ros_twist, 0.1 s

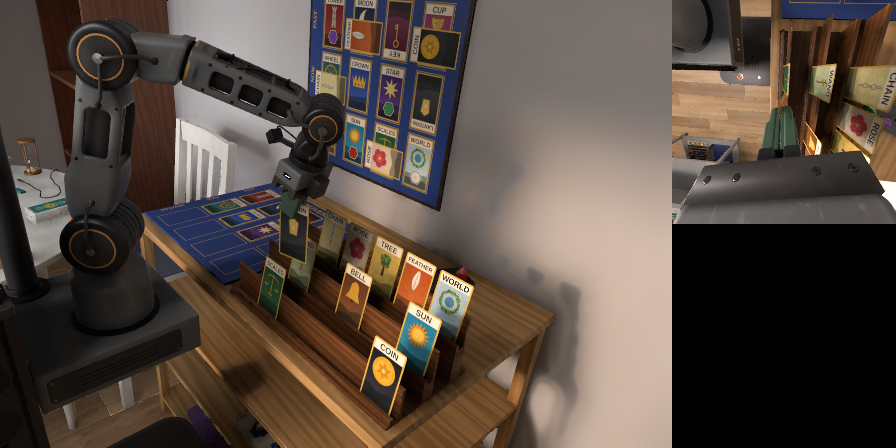R 343 -173 263, -10 32 -94, 98 22 -3, 0. Base. Camera -162 -832 635, 62 65 -44, 75 -66 6

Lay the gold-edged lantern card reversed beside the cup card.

twist: {linear: {x: 0.083, y: 0.115, z: 0.048}, angular: {x: -0.04, y: 0.15, z: 1.24}}
gripper: {position: 0.000}
cmd_vel: {linear: {x: 0.000, y: 0.000}, angular: {z: 0.00}}
